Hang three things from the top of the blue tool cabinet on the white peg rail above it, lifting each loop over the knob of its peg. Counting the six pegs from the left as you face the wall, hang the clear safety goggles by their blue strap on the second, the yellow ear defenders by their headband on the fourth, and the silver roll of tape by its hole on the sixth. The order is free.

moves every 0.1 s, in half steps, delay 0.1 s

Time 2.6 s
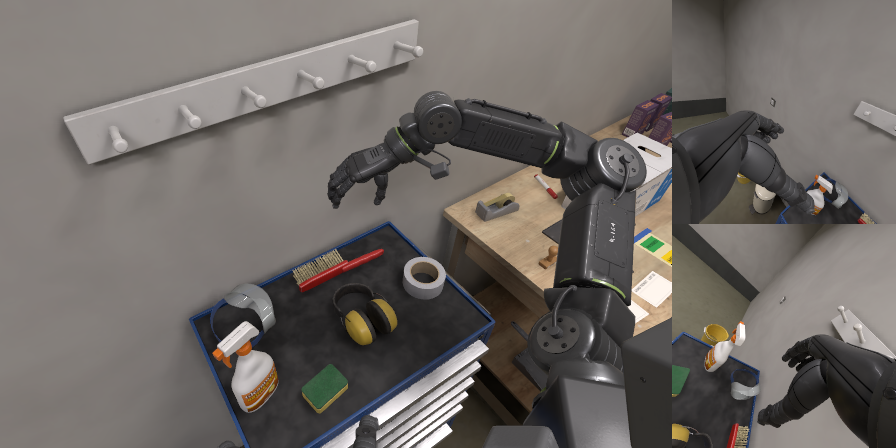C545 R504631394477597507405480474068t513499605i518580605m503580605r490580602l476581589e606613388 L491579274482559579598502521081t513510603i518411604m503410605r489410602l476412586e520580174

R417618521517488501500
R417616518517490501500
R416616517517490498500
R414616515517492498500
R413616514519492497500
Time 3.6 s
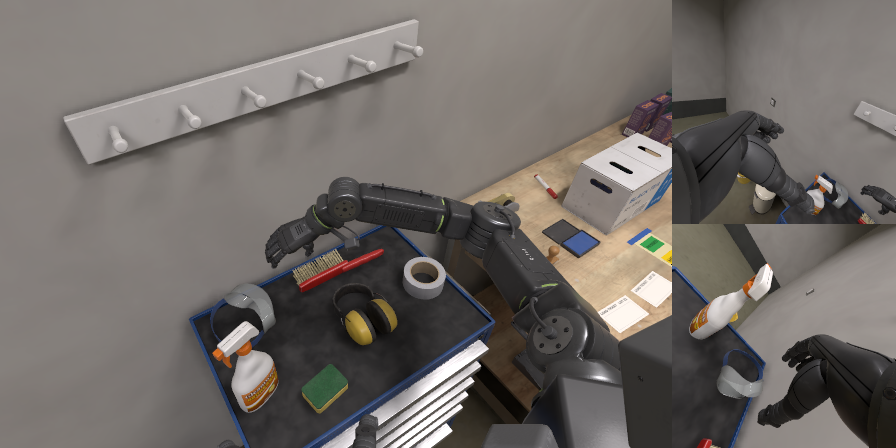C545 R468679403478594525411490456068t513499605i518580605m503580605r490580602l476581589e570653394 L491579274482559579598502521081t513510603i518411604m503410605r489410602l476412586e521580173

R416616511514496495500
R420616513514496495500
R431608511513498496500
R446596508510498496500
R464574508
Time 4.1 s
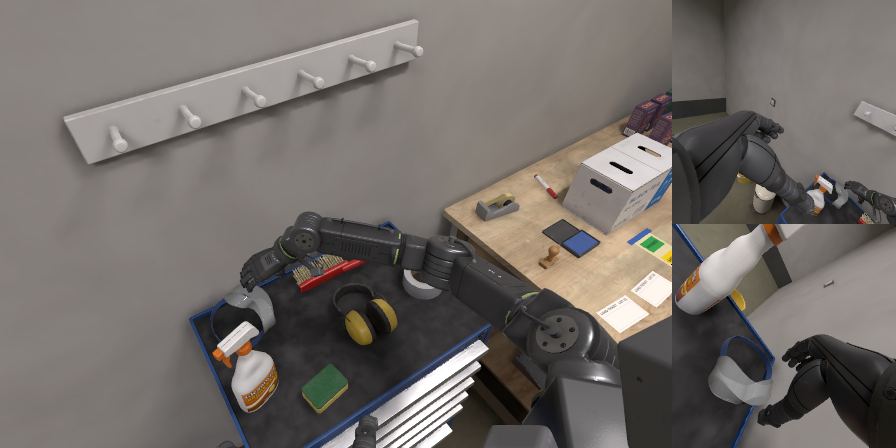C545 R450703405480592532412498452068t513499605i518580605m503580605r490580602l476581589e549665384 L491579274482559579598502521081t513510603i518411604m503410605r489410602l476412586e521580173

R480554505504500499500
R494534503
hold
hold
hold
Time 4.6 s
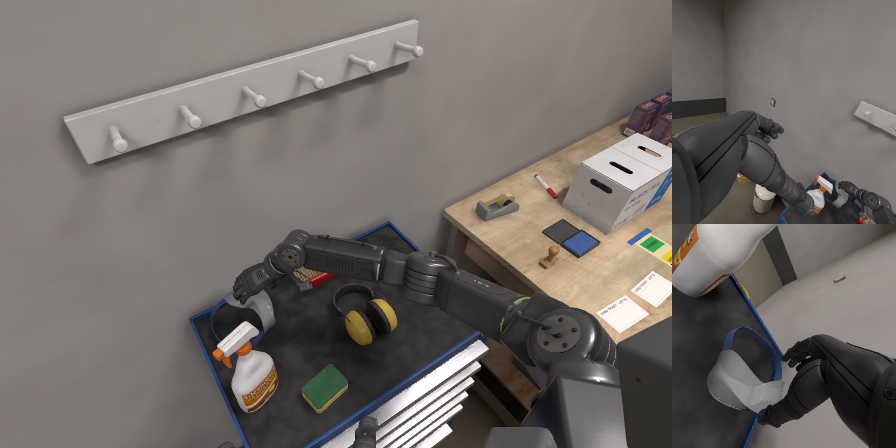C545 R444715406481592535413500451068t513499605i518580605m503580605r490580602l476581589e542668379 L491579274482559579598502521081t513510603i518411604m503410605r489410602l476412586e521580173

R503498500
hold
R501500499
R501508499
R501518499
R503536500500502500500
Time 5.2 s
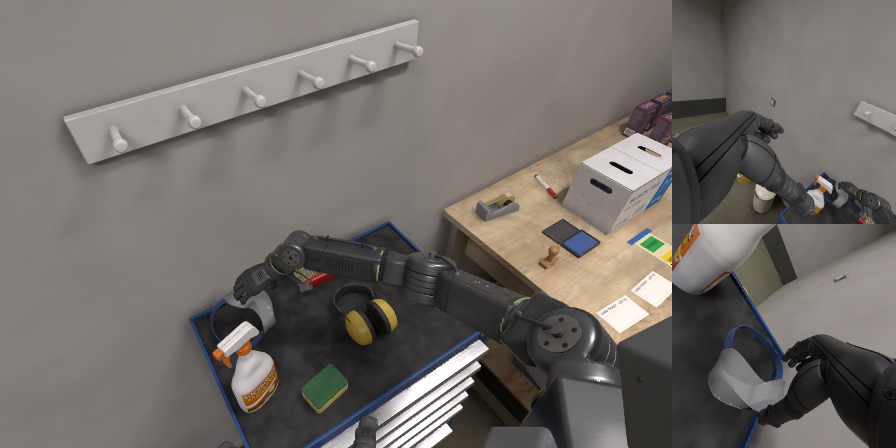C545 R444716407481592535412500452068t513499605i518580605m503580605r490580602l476581589e542668379 L491579274482559579598502521081t513510603i518411604m503410605r489410602l476412586e521580173

R501550499
R503562500
R503564500501502501500
R503560500
R501550499
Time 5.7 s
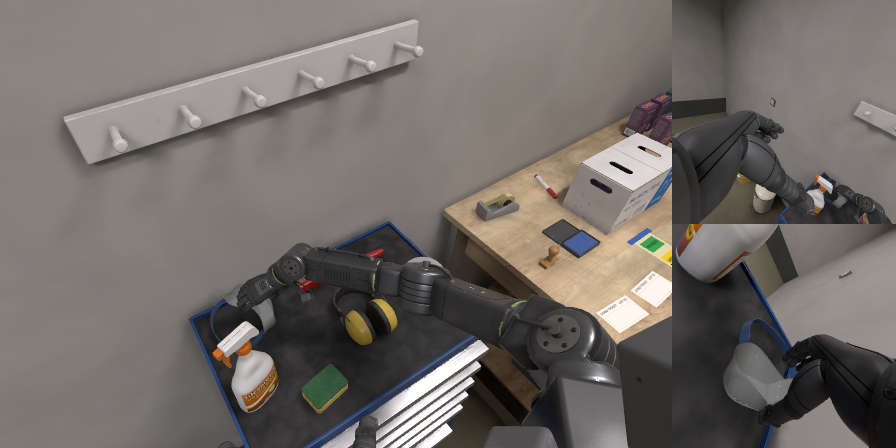C545 R444727407481592536412500453068t513499605i518580605m503580605r490580602l476581589e539671375 L491579274482559579598502521081t513510603i518411604m503410605r489410602l476412586e521580173

R501534499
R502522496
hold
hold
hold
